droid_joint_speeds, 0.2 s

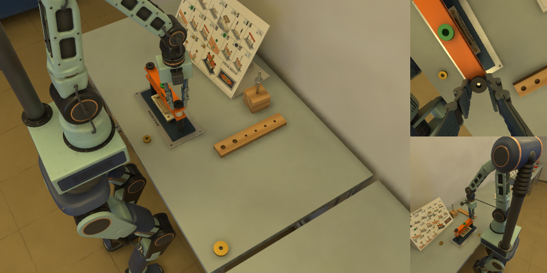R joints -3 3 -3 141 0 36 105, 316 -3 165, 0 0 -100, 96 -28 0, 28. Torso joints 375. Base. Camera -43 -794 1168, 29 51 -81, 86 -51 -1

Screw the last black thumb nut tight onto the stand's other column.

[0.00, 0.00, 0.00, 0.00, 0.00, 0.00, 0.05, 0.87, 0.000, 0.000, 0.000, 0.00]
